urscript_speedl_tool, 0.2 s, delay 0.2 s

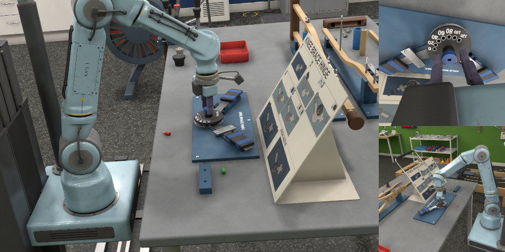R 1 666 1351, 0 100 0, -33 0 94, 32. Base. Camera 1527, -4 47 88, 100 9 0

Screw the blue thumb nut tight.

speedl(in_tool([-0.024, -0.002, 0.000, 0.01, 0.01, -1.55]), a=5)
rq_move(130)
set_base([0.000, 0.000, 0.00])
